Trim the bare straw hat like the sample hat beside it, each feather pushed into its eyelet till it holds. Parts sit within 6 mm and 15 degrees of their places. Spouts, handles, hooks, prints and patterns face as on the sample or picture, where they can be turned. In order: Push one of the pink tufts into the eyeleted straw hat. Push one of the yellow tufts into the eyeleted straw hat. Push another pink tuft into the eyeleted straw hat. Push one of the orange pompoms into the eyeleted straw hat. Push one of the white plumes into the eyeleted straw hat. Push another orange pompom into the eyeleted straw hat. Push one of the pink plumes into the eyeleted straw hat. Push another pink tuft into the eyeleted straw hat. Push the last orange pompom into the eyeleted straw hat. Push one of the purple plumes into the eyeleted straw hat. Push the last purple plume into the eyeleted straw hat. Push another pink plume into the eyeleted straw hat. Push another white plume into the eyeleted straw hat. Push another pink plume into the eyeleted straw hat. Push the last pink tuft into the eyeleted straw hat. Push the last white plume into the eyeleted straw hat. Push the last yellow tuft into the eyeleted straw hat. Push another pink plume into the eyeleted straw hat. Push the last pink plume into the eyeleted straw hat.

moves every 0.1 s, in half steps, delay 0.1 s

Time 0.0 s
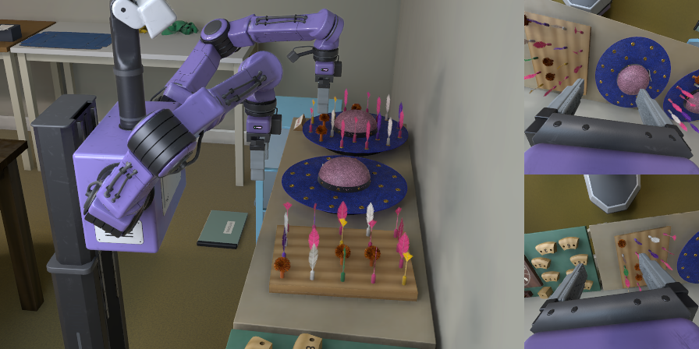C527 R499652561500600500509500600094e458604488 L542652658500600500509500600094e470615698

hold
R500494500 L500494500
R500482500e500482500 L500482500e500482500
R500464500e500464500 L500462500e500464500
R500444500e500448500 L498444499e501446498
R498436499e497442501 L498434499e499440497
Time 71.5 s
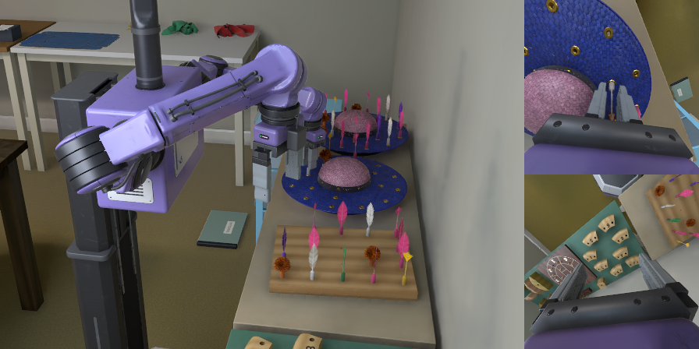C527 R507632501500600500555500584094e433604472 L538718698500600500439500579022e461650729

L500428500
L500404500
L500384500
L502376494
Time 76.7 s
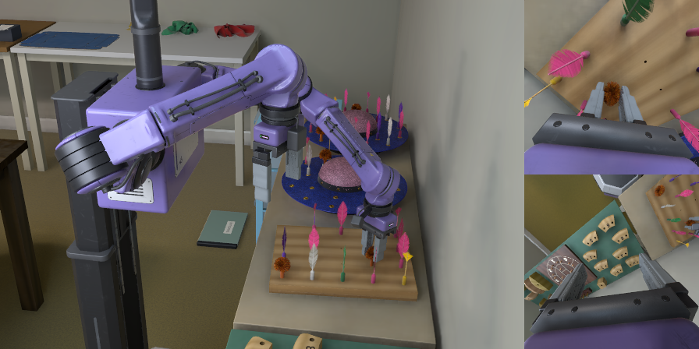C527 R507632501500600500555500584094e433604472 L570726582500600500439500579027e522637642

L500500500500500500490
L500500500500500500490
L500500500500500500490
L500500500500500500490
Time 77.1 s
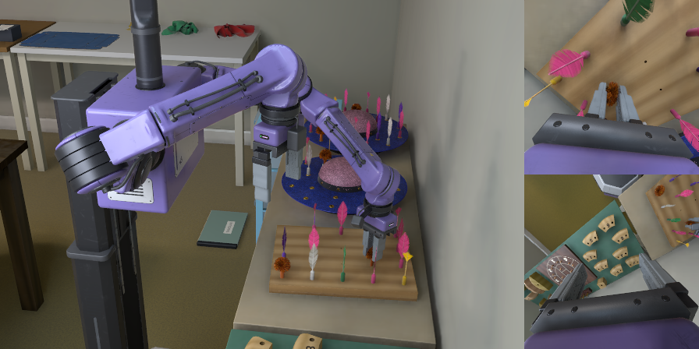C527 R507632501500600500555500584094e433604472 L570726582500600500439500579020e522637642

L500500500500500500490
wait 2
L497486501
L499468502
L501442507
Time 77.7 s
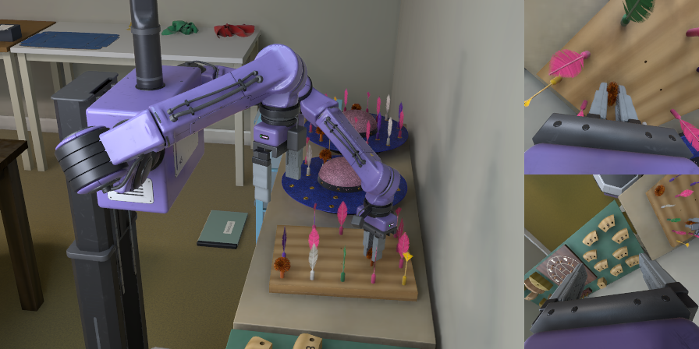C527 R507632501500600500555500584094e433604472 L570725582500600500439500579019e522636643

L503422519
L507408542e502440555
L510402566e500436575
L513402585500500500500e497440587
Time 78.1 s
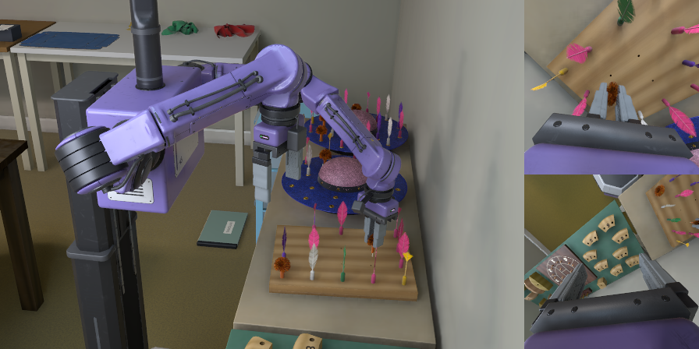C527 R507632501500600500555500584094e433604472 L571713586500600500439500579019e522626650

L516404595
L515404597
L516408599
L516422605e480464582
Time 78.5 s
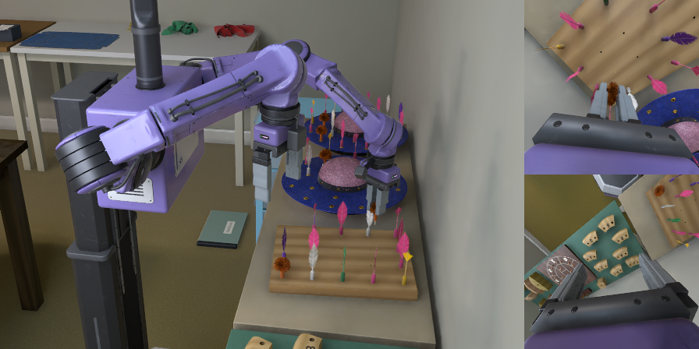C527 R507632501500600500555500584094e433604472 L574697601501600500439501579019e521617664

L518444617
L520472627
L522494634
L522512634e477512579
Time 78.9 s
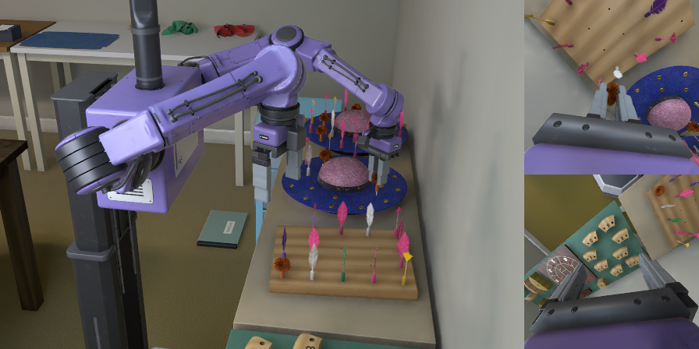C527 R507632501500600500555500584094e433604472 L577688620500600500439501579019e517613678

L522522634e478524575
L523528632e475528572
L523530632e477528564
L523530632e477528558
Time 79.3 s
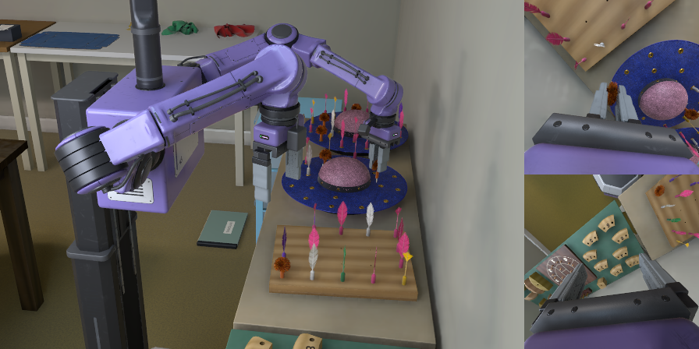C527 R507632501500600500555500584094e433604472 L581691641500600500439500579019e513617690

L521530631
L521530631
L521530631
L523530632e485532533
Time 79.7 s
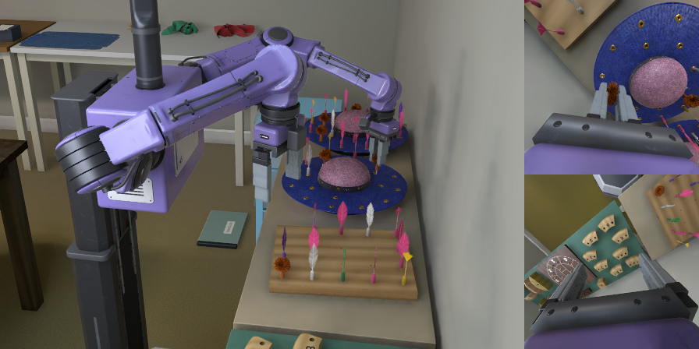C527 R507632501500600500555500584094e433604472 L584696663500600500439500579019e510622698

L523528632
L523530632
L521528629
L518528615
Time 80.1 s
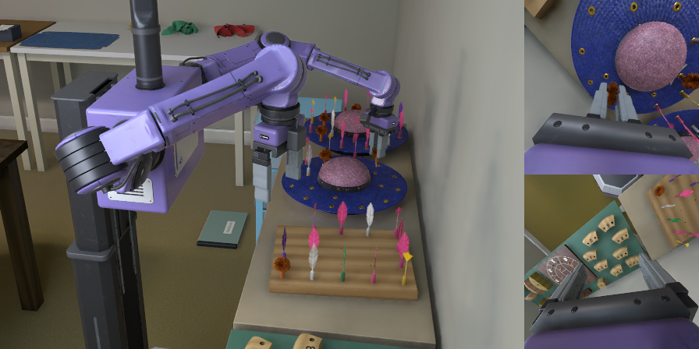C527 R507632501500600500555500584094e433604472 L589702687500600500439500580019e508627701

L514528594
L511528565
L507528537
L504520517
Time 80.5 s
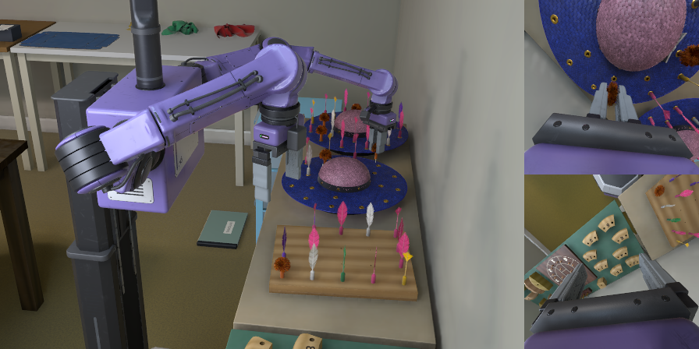C527 R507632501500600500555500584094e433604472 L591706699500600500439500579019e509631701

hold
hold
hold
L500514500
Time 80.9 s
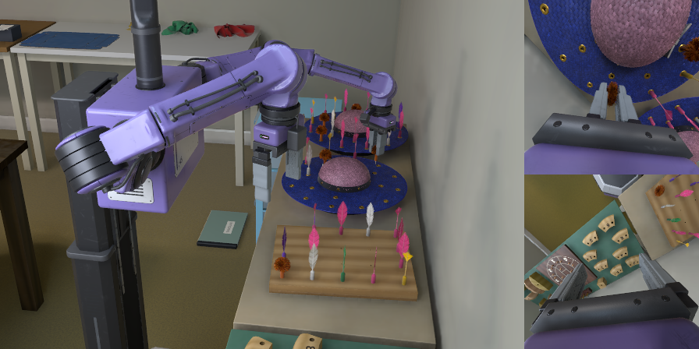C527 R507632501500600500555500584094e433604472 L591708701500600500439500579019e510631700

L500530500
L500544500
L500546500
L500542500e506526496
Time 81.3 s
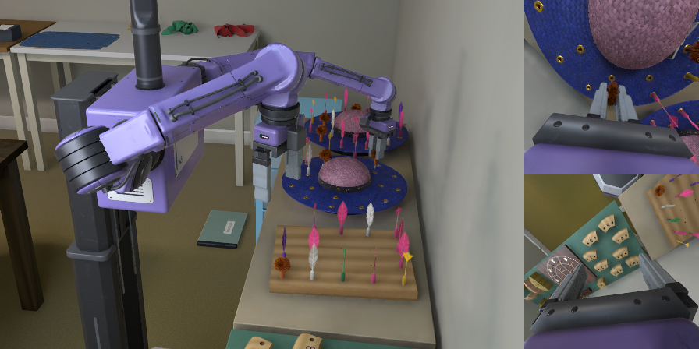C527 R507632501500600500555500584094e433604472 L591713701500600500439500579019e511634699

L500538500
L500534500
L500530500
L500520500
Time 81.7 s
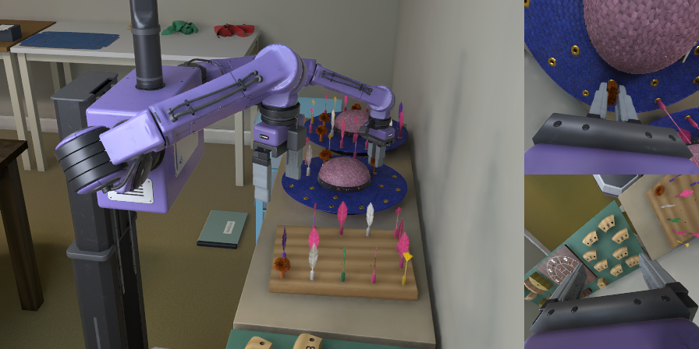C527 R507632501500600500555500584094e433604472 L591719701500600500439500579019e512637698

L500514500
L500506500
L500498500
hold
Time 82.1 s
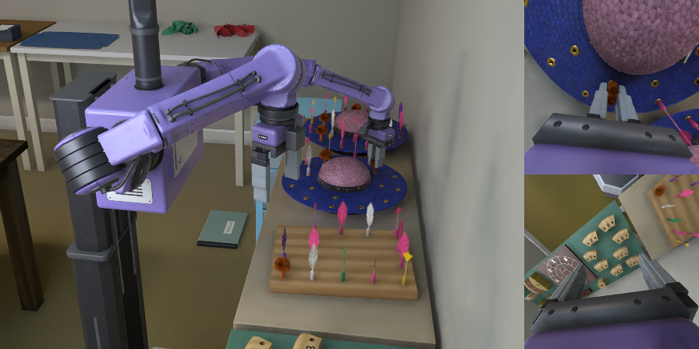C527 R507632501500600500555500584094e433604472 L591719701500600500439500579019e511637698

hold
L500496500
hold
hold
L500496500500500500523
